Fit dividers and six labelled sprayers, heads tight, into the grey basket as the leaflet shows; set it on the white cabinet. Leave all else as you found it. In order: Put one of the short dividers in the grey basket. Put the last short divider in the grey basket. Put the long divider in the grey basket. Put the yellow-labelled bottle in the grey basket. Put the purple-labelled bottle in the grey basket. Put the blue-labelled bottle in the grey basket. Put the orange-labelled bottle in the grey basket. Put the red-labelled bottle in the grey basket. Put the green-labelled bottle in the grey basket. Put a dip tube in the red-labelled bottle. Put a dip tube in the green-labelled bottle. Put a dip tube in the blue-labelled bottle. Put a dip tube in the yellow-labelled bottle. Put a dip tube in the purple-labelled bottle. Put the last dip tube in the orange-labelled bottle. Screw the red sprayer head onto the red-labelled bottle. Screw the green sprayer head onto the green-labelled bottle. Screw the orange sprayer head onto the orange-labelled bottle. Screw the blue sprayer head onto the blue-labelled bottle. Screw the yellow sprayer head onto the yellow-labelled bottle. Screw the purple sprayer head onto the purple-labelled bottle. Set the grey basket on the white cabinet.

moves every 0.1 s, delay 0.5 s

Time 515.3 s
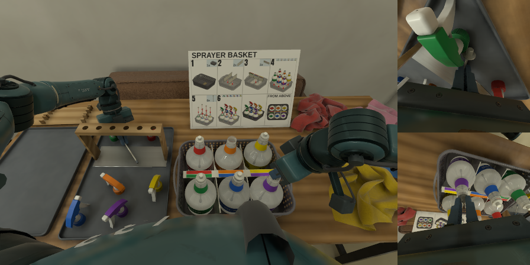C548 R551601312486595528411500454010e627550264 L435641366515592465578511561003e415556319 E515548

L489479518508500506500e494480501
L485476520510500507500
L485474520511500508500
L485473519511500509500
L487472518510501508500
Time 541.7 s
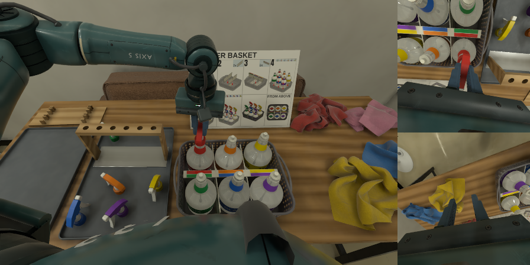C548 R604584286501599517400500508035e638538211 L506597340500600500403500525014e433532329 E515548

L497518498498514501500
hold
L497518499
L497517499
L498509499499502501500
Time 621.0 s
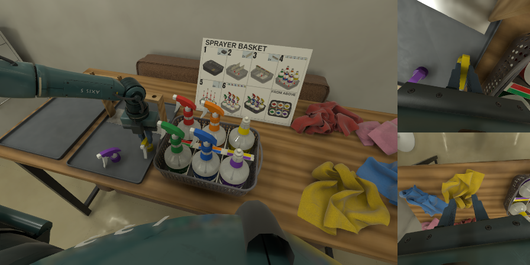C548 R604583286501599516400500508035e638538211 L459632362500600500599500490014e409541318 E515548

L509437499500462500500
L513438500499460500500
L518440500499459500500e510474502
L528444500500458500500e519471506
L537451499500459500500
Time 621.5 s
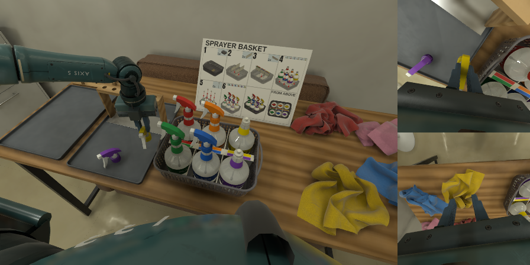C548 R604583286501599516400500508035e638538211 L460611362500600500599500515014e405531315 E515548

L549465499500459500500
L558480499500459500500
L562492498500462500500
L564497498500467500500
L564500498500478500500
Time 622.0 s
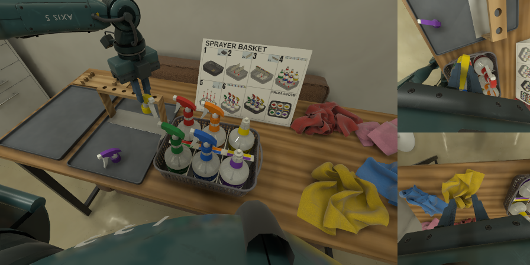C548 R605583286501599516400500508035e638538211 L470579361500600500561500579014e412517316 E515548

L564501498500490499500
L564505498
L562510499
L557521499501500500500
L549530499
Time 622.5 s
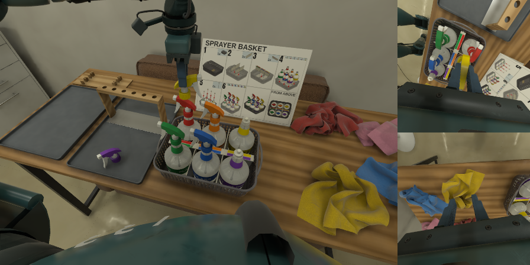C548 R604583286501599516400500508035e638538211 L502570360499600500499500600014e440511325 E515548

L532534500
L515531500
L504519501
hold
hold
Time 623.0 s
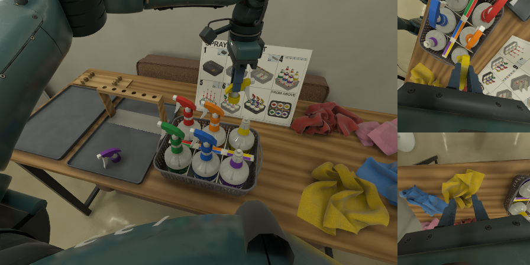C548 R604583286501599516400500508035e638538211 L535577359500600500493500600014e471518325 E515548

L499500500
hold
L500501499500497500500
L500503497500493500500
L500506498500492500500
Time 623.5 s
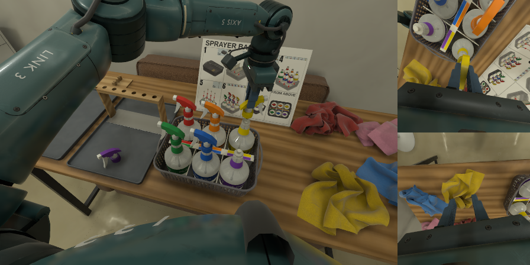C548 R604583286501599516400500508035e638538211 L542587359500600500493500600014e475523325 E515548

L500508499500494500500
L500509500500497500500
L501509500
L500510500
L500510500
L499510500
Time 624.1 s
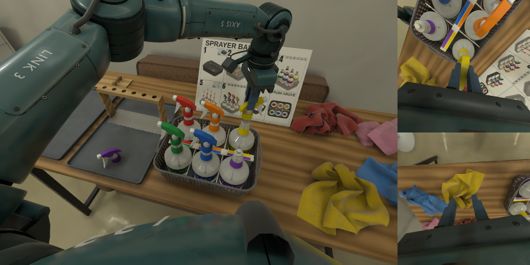C548 R604583286501599516400500508035e638538211 L542589358500600500485500599014e475524326 E515548

L499513500
L499516500
L498519500499502502500
L498521500499512503500
L498522500499524503500
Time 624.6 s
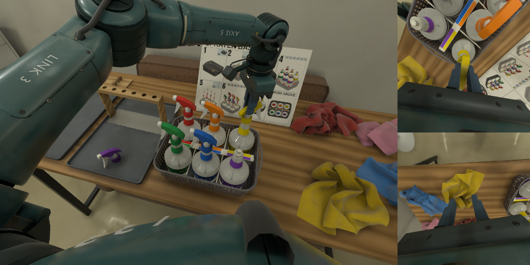C548 R605583286501599517400500508035e639538211 L542593358501600500483500599014e475526326 E515548

L498522500498539503500
L499514501499549501500
L498514500499554501500
L499514501499555501500
L499514501499555501500
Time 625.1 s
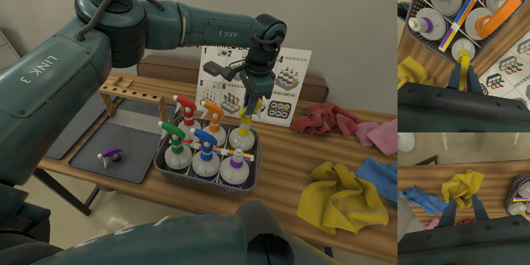C548 R605583287501599517400500508035e639538211 L542594359501600501494499600014e475527327 E515548

L499514501499555501500
L499514501499554501500e503506500
L499514501499555501500
L499514501499555501500
L500514501500555501500
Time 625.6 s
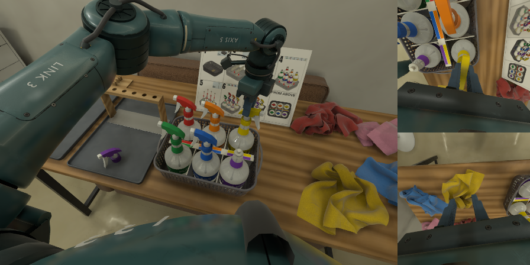C548 R605583286501599517400500508035e639538211 L543595359501600500576499565014e475530327 E515548

L500514500500554501500
L500514500500555501500
L500514500500555501500
L500514500500555501500
L500514500500554501500
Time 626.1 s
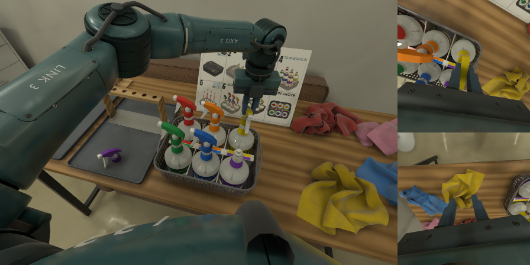C548 R605583286501599517400500508035e639538211 L543595359501600500596499471014e476531327 E515548

L500514500500554501500
L499514499500555501500
L499514499500555501500
L499514499499555501500
L499514499499555501500
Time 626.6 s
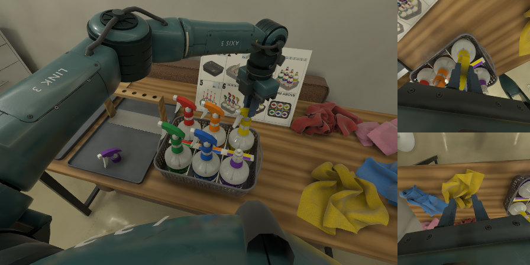C548 R605583286501599517400500508035e639538211 L543596359500600500536499407014e476533327 E515548

L499514499500555501500
L499514499499555500500
L498514499499555500500
L498514499499554501500
L498514499499554501500
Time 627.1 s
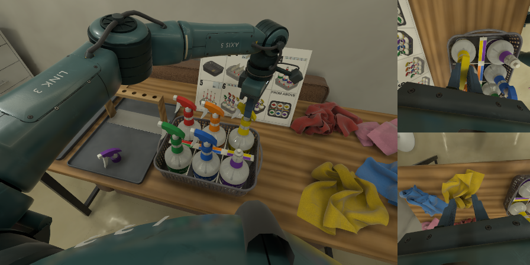C548 R605583286501599517400500508035e639538211 L543596358500600500433500426014e475535327 E515548

L498514499499555501500
L498514500499555500500
L498514500499551501500
L498514499499532501500
L498514499499512501500
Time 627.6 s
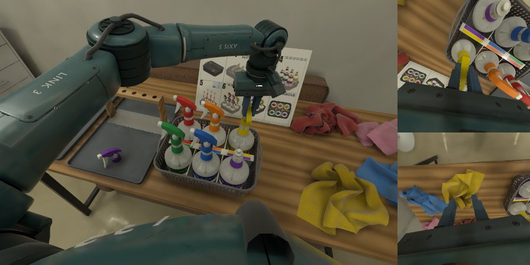C548 R605583286501599517400500508035e639538211 L543596358500600500400500507014e474535328 E515548

hold
L499514499
hold
L499513499
L499506500
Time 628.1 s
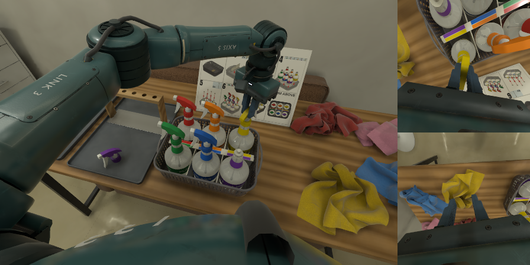C548 R605583286501599517400500508035e639538211 L542596358500600500441500581014e474536328 E515548

L500500500500499500500
L500498500500489500500
L500498500500476500500
L501499499500462500500
L501500499500452500500e500495499
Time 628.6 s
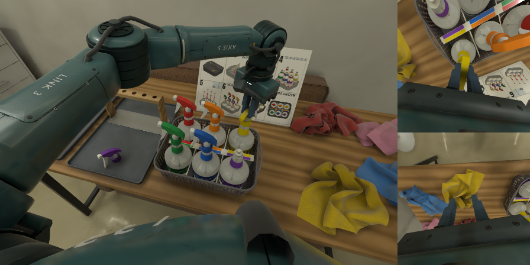C548 R605583286501599517400500508035e639538211 L542596358500600500443500582014e474536328 E515548

L501500500500447500500
L501499501501446500500
L501500500501446500500
L501500500500447499500
L501500501500447499500
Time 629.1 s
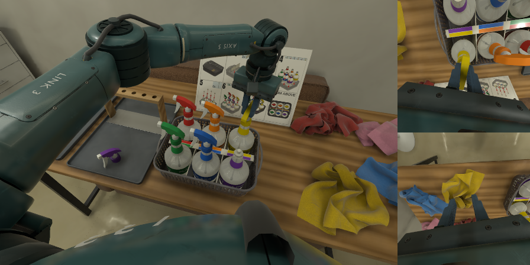C548 R604583286501599516400500508035e638538211 L543596357500600500409500542014e474535327 E515548

L501500502500446500500
L501500501500446500500
L501500501501446500500
L500500502501446500500
L500500502501447500500
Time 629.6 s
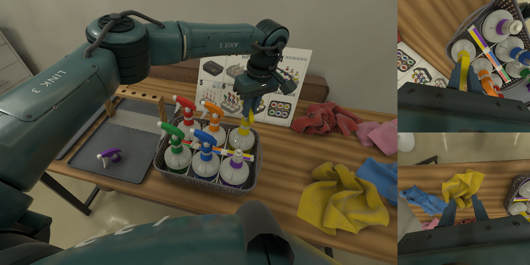C548 R604583286501599516400500508035e638538211 L543596358500600500416500446014e474534327 E515548

L500500502501447500500
L499500502501446500500e499493499
L499500501501446499500
L499500501501446500500
L499500501501446500500
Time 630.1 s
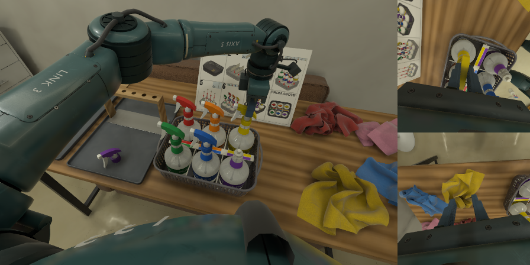C548 R604583286501599516400500508035e638538211 L543596358500600500491500400014e475534327 E515548

L499500501501446500500
L499500500501446500500
L499500500501446500500
L499500500500446500500
L499500500500446500500
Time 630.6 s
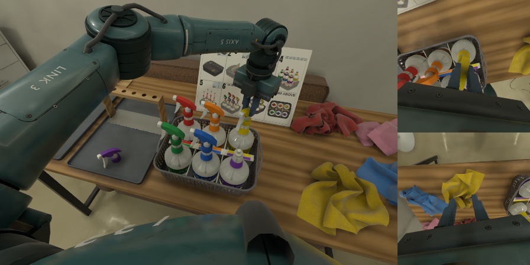C548 R604584286501599516400500508035e638538211 L543596359500600500585500448014e475531326 E515548

L499500499500447500500
L499500498500446500500
L499500499500446500500
L500500499500446500500
L500500498500447500500e501492498
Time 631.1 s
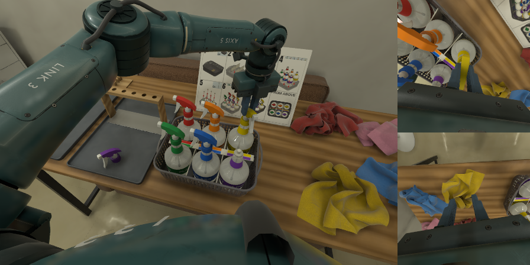C548 R604584286501599516400500508035e638538211 L542596359500600500594500535014e475530326 E515548

L500501498500451500500
L500507499500468500500
L499513500
L498516500499498501500
L498519500499502501500
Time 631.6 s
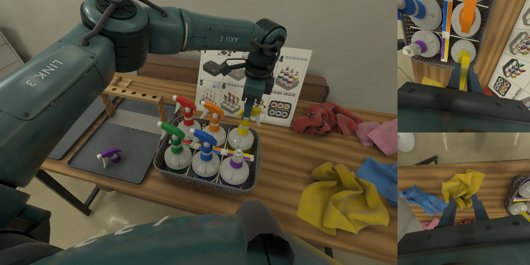C548 R604584286501599516400500508035e638538211 L542596358500600500521500598014e475528326 E515548

L498520500499512501500
L497522500498525501500
L497522501498539501500
L498522501498549501500
L498522501498554501500
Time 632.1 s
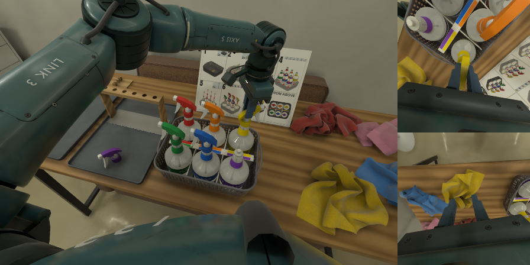C548 R605584287501599517400500508035e639538211 L542596358500600500483500599014e476527326 E515548

L498522501498555501500
L498522501498555501500
L498522501498555501500
L498522501499556501500
L499522501499556501500
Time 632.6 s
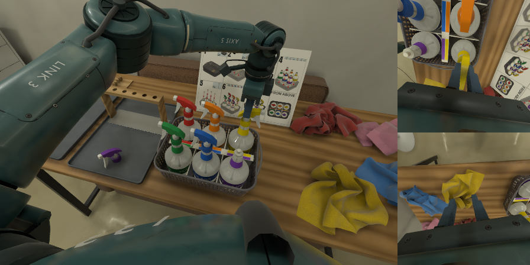C548 R605584287501599517400500508035e639538212 L543596359500600500552500585014e476529327 E515548

L499522501499555502500
L499522501499555502500
L499523501499555501500
L499523500499556501500
L499523500499555501500
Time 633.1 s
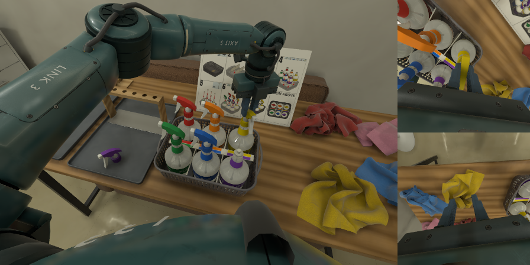C548 R605584287501599517400500508035e639538212 L543597359501600500600499501014e476531327 E515548

L499523500499556501500
L499523500499556501500
L499523500499555501500
L499523499499555501500
L499523499499555501500
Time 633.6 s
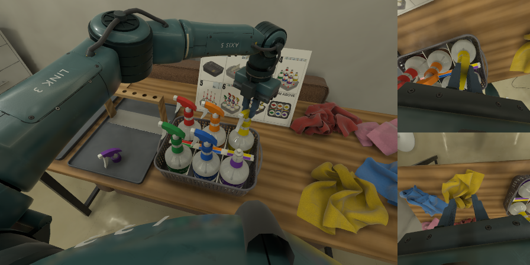C548 R605583287501599517400500508035e639538212 L543597359500600500563499422014e476533327 E515548

L499523499499556501500
L498523499499556501500
L498523499499556501500
L497523499499556501500
L497523499499556501500
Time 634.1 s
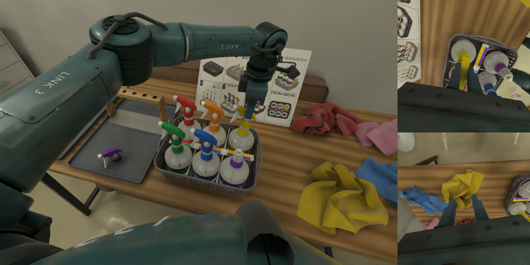C548 R605583287501599517400500508035e639538212 L543597358500600500459500409014e476535328 E515548

L496522499499556501500
L496522499499555501500
L496522500499555501500
L496522501499557501500
L496523501499553501500
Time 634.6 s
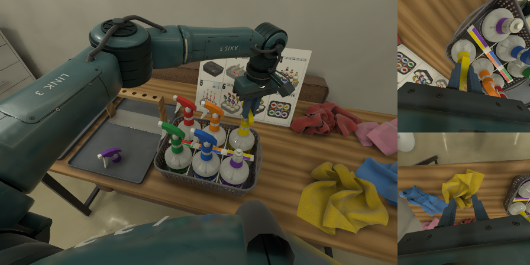C548 R605583287501599517400500508035e639538211 L543597358500600500401500486014e475536328 E515548

L497523501499533501500
L497523501499513501500
hold
hold
L499511501500503501500
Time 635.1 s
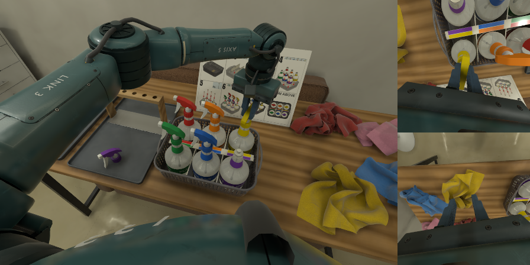C548 R605583287501599517400500508035e639538212 L543597358500600500434500575014e474537328 E515548

L499501502500501501500
L500499502500490500500e500494500
L500499501501477500500
L500499499501462500500
L501500499500451500500
L501500500500446500500
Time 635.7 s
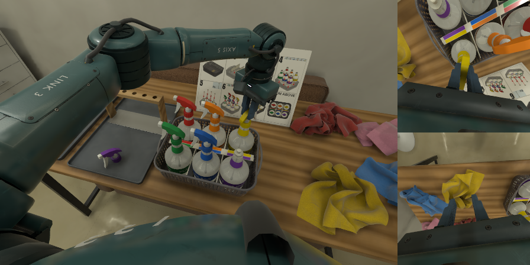C548 R605584286501599517400500508035e638538211 L543597357500600500442500582014e473536328 E515548

L502500500500445500500
L501500501500445499500
L501500501500445499500
L501500501500444500500
L501500501500445500500
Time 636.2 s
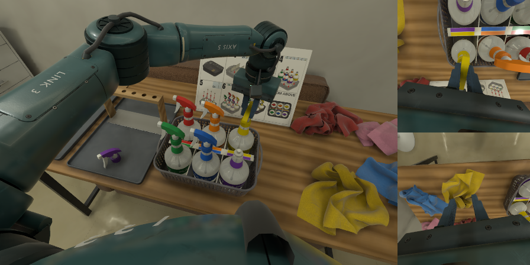C548 R604583286501599516400500508035e638538211 L542597357500600500409500541014e474535327 E515548

L500501501501445500500
L500501501501449500500
L500501501500468500500
L500501501500488500522
L500501500
